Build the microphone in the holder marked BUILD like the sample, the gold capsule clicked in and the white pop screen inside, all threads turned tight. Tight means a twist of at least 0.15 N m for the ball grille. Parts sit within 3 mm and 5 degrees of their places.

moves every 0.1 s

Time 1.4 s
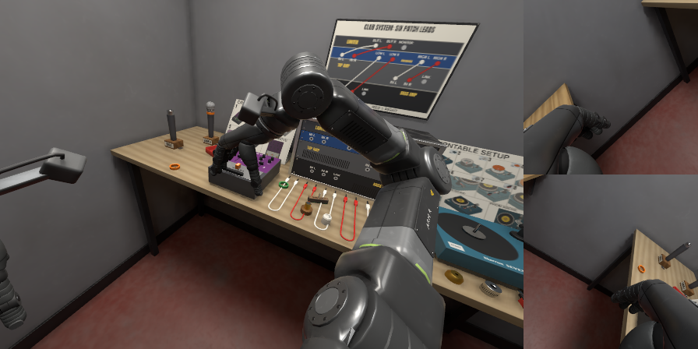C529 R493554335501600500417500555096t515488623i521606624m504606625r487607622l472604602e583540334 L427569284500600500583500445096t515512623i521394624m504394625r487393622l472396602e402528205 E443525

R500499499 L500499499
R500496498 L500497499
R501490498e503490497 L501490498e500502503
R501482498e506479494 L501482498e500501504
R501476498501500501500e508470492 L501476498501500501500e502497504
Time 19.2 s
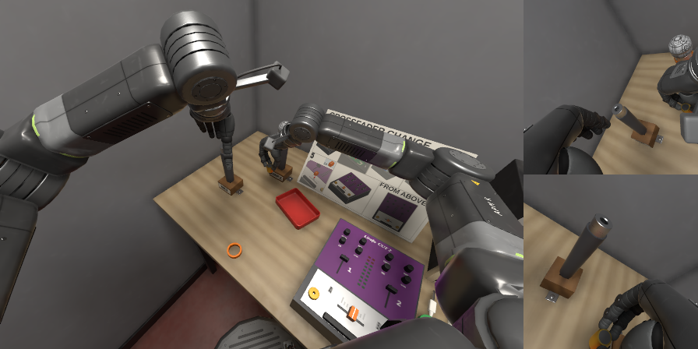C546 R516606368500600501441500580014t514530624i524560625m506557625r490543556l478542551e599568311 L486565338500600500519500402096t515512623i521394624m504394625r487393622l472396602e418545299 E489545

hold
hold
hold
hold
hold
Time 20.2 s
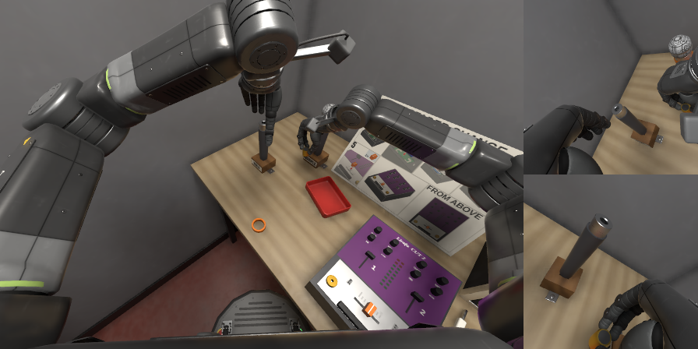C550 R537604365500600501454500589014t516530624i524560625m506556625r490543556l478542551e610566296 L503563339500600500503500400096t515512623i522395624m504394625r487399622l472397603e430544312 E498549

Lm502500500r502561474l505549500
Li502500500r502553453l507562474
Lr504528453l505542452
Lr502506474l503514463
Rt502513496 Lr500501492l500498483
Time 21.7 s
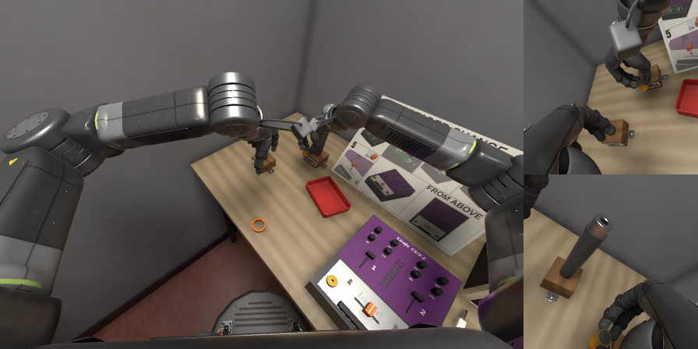C550 R537604365500600501454500589014t515530624i524560625m506556625r490543556l478542551e610566296 L502588335500600499462499407076t515498625i524407626m506407625r490460566l479461559e416553309 E498549

L496536484500520500500
L495534482500521499500
L495534480500521499500
Rt501513496 L495533480500520499500
L495533480500520500500
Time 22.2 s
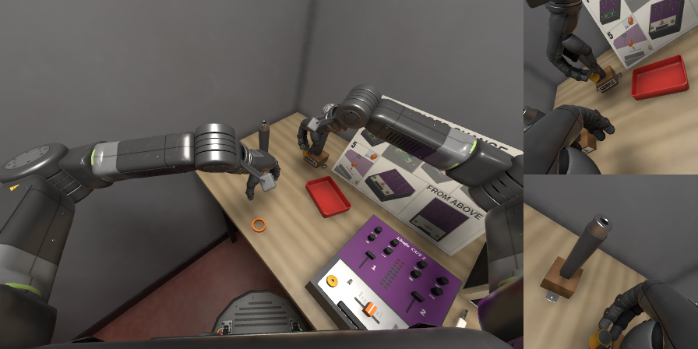C550 R537604365500600501454500589014t515530624i524560625m506556625r490543556l478542551e611566296 L501604327500600500435500424079t515500624i524406626m506406625r490460566l479461560e406567303 E498549

L495533479500520500500
L495533479500520500500
L495534480500520500500e486511488
L496533484500519499500e489510489
L497530488500517499500
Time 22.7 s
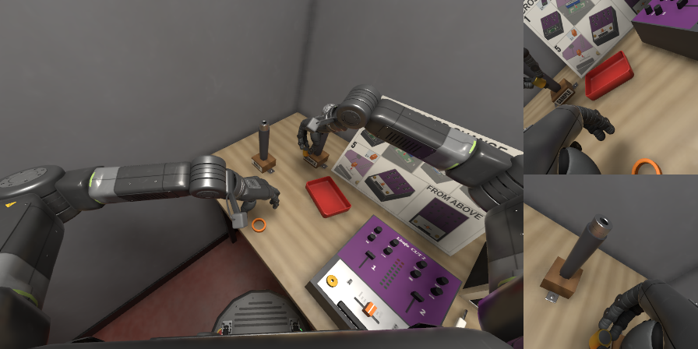C550 R537604365500600501454500589014t514530624i524560625m506556625r490543556l478542551e611566296 L499624317500600500411500454079t515500624i524406626m506406625r490460566l479461560e399574297 E498549

L498523493500512500500
L499514497500508500500
L499506499
hold
hold
hold
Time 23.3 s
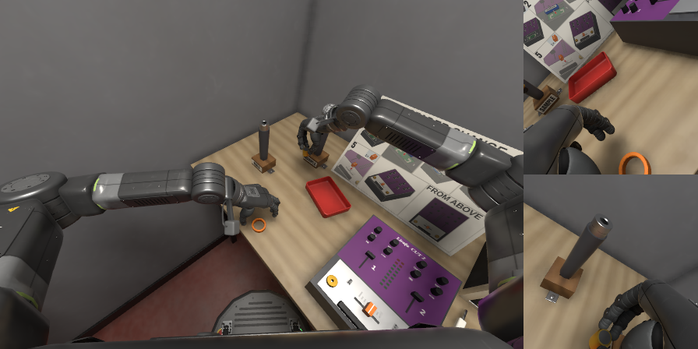C550 R537605365500600501454500589014t514530624i524560625m506556625r490543556l478542551e611566296 L498629316500600500407500463079t515500624i524406626m506406625r490460566l479461560e398577295 E498549

hold
hold
L500498498
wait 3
L500506498t500494500i500504500m500505500
L500513497
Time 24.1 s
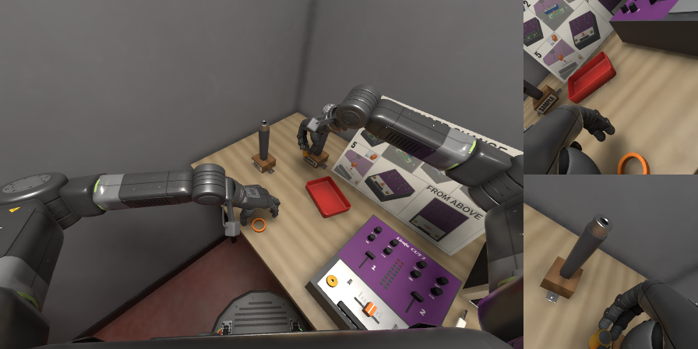C550 R537605365500600501454500589014t514530624i524560625m506556625r490543556l478542551e611566296 L499630315500600500407500463073t515497624i524408626m506409625r490460566l479461560e398577295 E498549

L500519497t500494500i500504500m500505500
L499519498t500495500i500504500m500505500
L499517499t500495500i500504500m500505500
L499512499t500495500i500504500m500505500
L500505499t500495500i500504500m500505500
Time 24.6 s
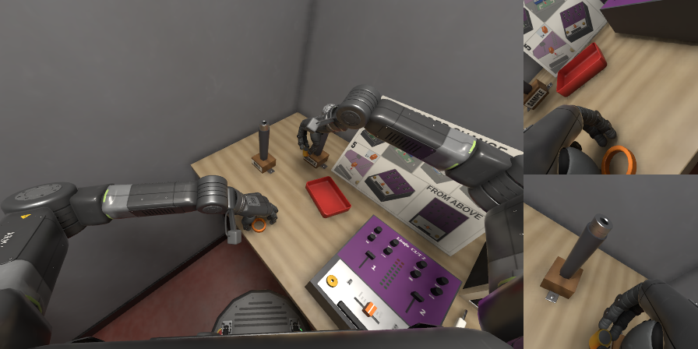C550 R537605365500600501454500589014t514530624i524560625m506556625r490543556l478542551e611566296 L499638315500600500407500463060t515490624i524414626m506416625r490460566l479461560e399582293 E498549

L500501499t500496500i500504500m501505500
Lt500496500i500504500m501505500
Lt500496500i500505500m500505500
Lt500496500i500505500m500505500
Rt503513497 Lt500496500i500505500m500505500
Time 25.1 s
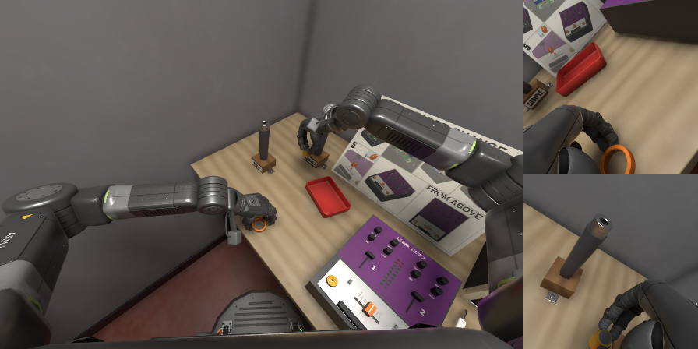C550 R537605365500600501454500589014t514530624i524560625m506556625r490543556l478542551e611566296 L499639315500600500407500463045t515483624i524422626m506425625r490460566l479461560e399582293 E498549

Lt500496500i500505500m500505500
Lt500496500i500506500m500505500
Lt500501500i500506500m500500499
Li500506500m500499500
Lt500494499i500502499m500503499r500500499
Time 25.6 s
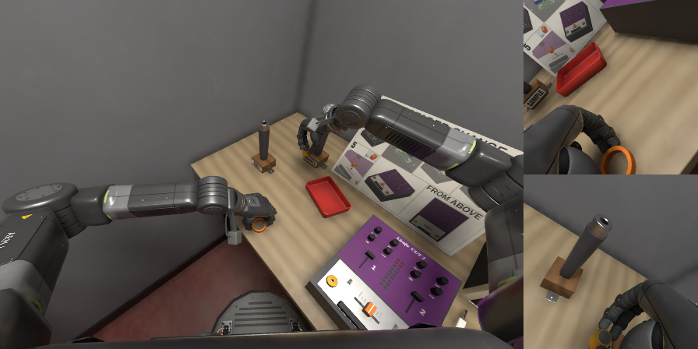C550 R537605365500600501454500589014t515530624i524560625m506556625r490543556l478542551e611566296 L499639315500600500407500463042t515484625i524428626m506426625r490460566l479461560e399582293 E498549

Lt501487498i500503499m500506499r500500497l500500498
Lt501489499i500502499
L499498499t501490499i499504499r500500497l500500497
L499492499t501490499r500500497
L500483500r500500497l501500498
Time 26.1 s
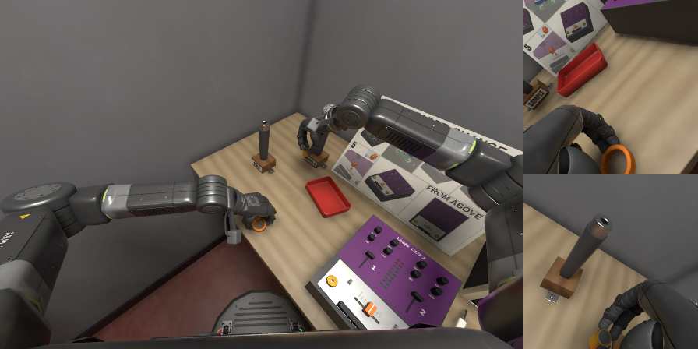C550 R537605365500600501454500589014t515530624i524560625m506556625r490543556l478542551e611566296 L498637315500600500407500463039t515481624i524428625m507428625r490460562l479460556e399582293 E498549

L500472502501498500500r500500497l501499498
L500464504500496500500r500500497l500499498
L500457510500494500500e502476510
L501453518500492500500r500499497l500500498
L502453526500491501500
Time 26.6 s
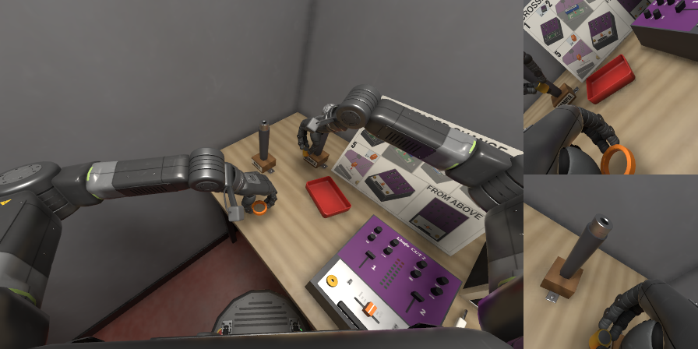C550 R537604365500600501454500589014t515530624i524560625m506556625r490543556l478542551e611566296 L499617321500600500411500454039t516481624i524427625m507427625r491459558l479459553e399572297 E498549

L502454531500491501500t500490498l500499498
L502456535500491500500
L501460537500491500500m500506498r499499499l500499499
L501463541500491500500
L502465543501491500500
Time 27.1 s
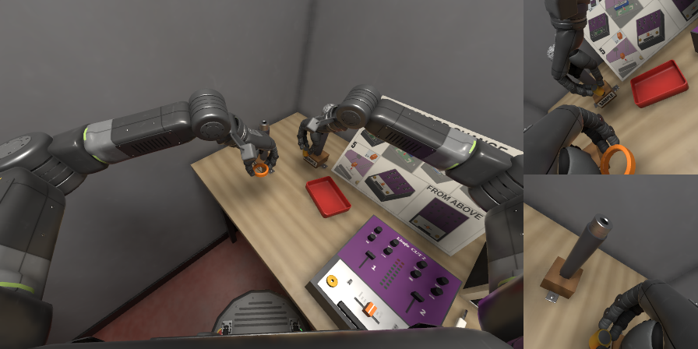C550 R537604365500600501454500589014t515530624i524560625m506556625r490543556l478542551e611566296 L500599338500600500419499442039t515481624i524428625m507428625r490458556l478458551e405561303 E498549

L502468544501492500500r500498499e518480511
L502470546501491500500t501488498i499505499e521480511
L502473548500491500500t501486498i499506499m499507498e524482511
L502476548500491500500t501485497i499507499
L501482549501491500500
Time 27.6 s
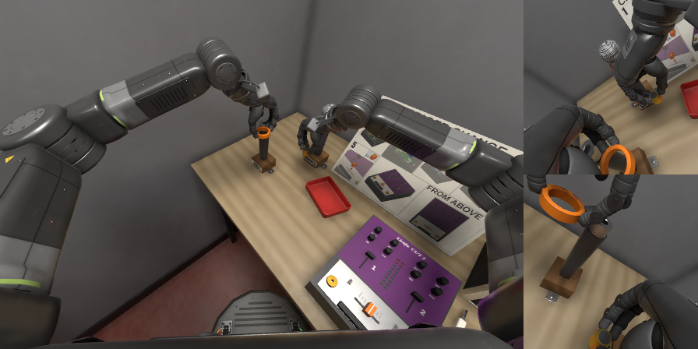C550 R537604365500600501454500589014t515530624i524560625m506556625r490543556l478542551e610566295 L501584365499600499429499429038t515481624i523428625m506428625r490457555l478458551e416552309 E498549

L502487547501492500500
L502495540501493500500
L501502532501494500500
L499508519502496500500
L499509509502497500500
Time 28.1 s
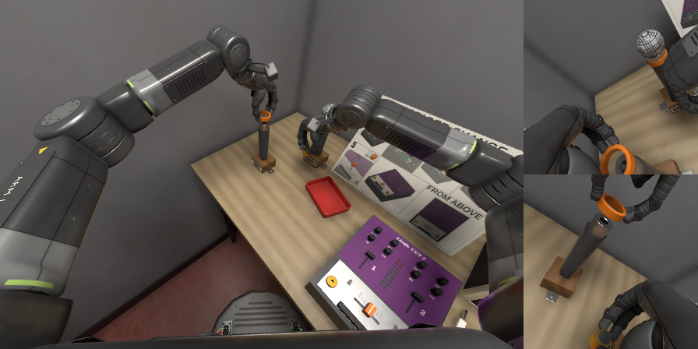C550 R537605365500600501454500589014t515530624i524560625m506556625r490543556l478542551e610566295 L502583381499600499437499423038t515481624i523427625m506428625r490457555l478458551e428550312 E498549

L499506502
hold
hold
L499499498
hold
L499500498500500499500
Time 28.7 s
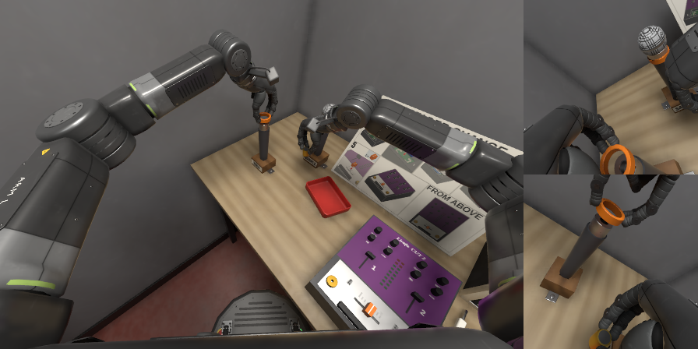C550 R537604365500600501454500589014t515530624i524560625m506556625r490543556l478542551e610566295 L502585382499600501438500422038t515481624i523427625m506428625r490457555l478458551e428551312 E498549

L499500498
L499502498499500499500
L499503498
L499505498
L499505498t500486498m501508498
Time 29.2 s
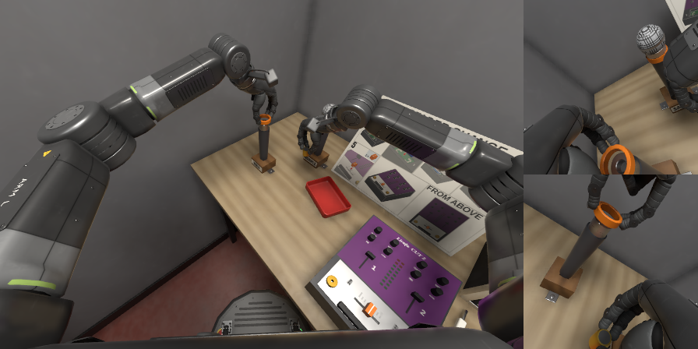C550 R537604365500600501454500589014t515530624i524560625m506556625r490543556l478542551e610566295 L502587381500600500438500422038t515481624i523427625m506428625r490457555l478458551e428553312 E498549

L499505499
L499505499
L499505499
L499506498
L499506499
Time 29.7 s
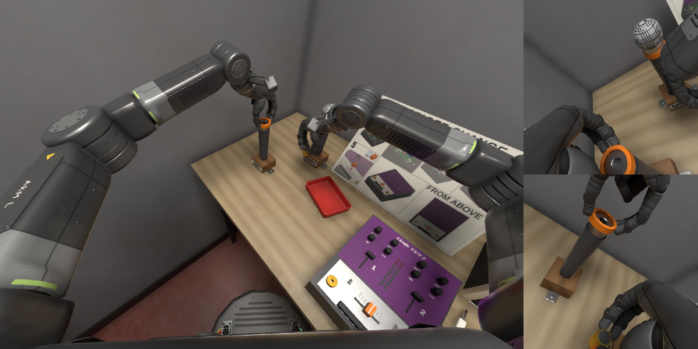C550 R537604365500600501454500589014t515530624i524560625m506556625r490543556l478542551e610566295 L502590381500600500438500422038t515481624i523428625m507428625r490457555l478458551e428554312 E498549

L499505499e500501500
L499505499e500500500
L499504498
L499505498
L499505499
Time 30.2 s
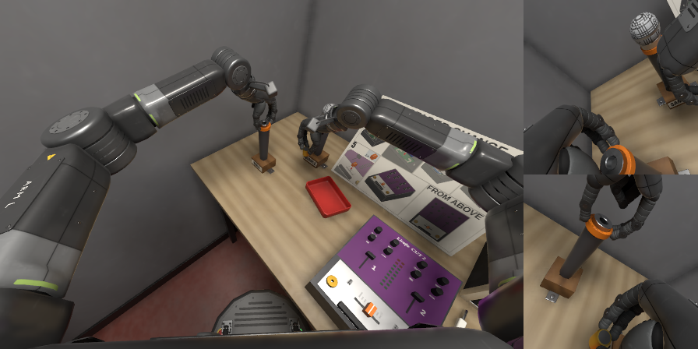C550 R537604365500600501454500589014t515530624i524560625m506556625r490543556l478542551e610566295 L502593381500600500438500422038t515481624i523428625m507428625r490457555l478458551e427555312 E498549

L499504499
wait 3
L498500499t501489498i500504499m500505499
Lt500497500i500501500m500502500
Lt500501500i500499500m500499500
R499497499 L499499498t500501500i500499500m500499500
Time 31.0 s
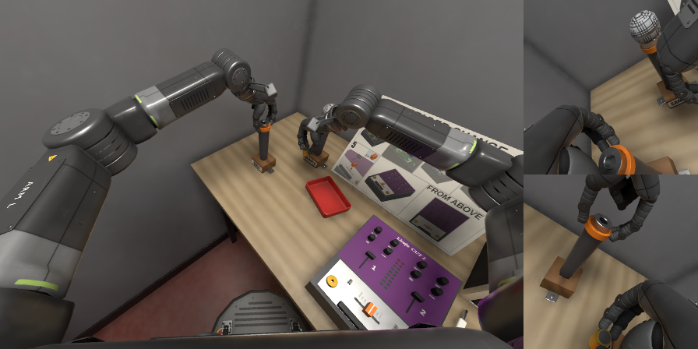C550 R537604365500600501454500589014t515530624i524560625m506556625r490543556l478542551e610566295 L502594381501600500438500422040t514482625i524427625m507427625r490457555l478458551e427555312 E498549

R500494502 Lt500502500i500498500m500498500
R502489506 L499498499t500502500i500497500m500498500
R503484511500498501500 L499491499t500506500i500494500m500493500r500501502l500501501
R502479514500497501500 L498481498t500510500i500489500m500489500r500502504l501502503
R500473518500497502500 L492471497500502500500t501514500i500485500m500485500r500503505l501503504
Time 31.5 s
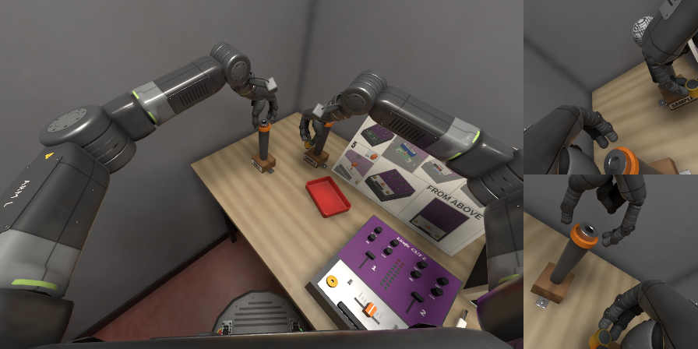C550 R538598370499600500451499587014t515530624i524560625m506556625r490543556l478542551e609564297 L502589381500600500438500422059t514491625i524417626m507417625r490458558l479460553e427554312 E498549

R497469520500496502500 L485465494500504500500t501512500i500487500m500487500r500501506l500501505
R491466522500495502500 L477460486500506500500
R485466522501495502500t501513496 L475460476500509500500r500499503l500500502e471484490
R478468521501496502500 L480470462500510500500r500500502l501500502
R473471518500496502500 L490485450500510500500r500500502
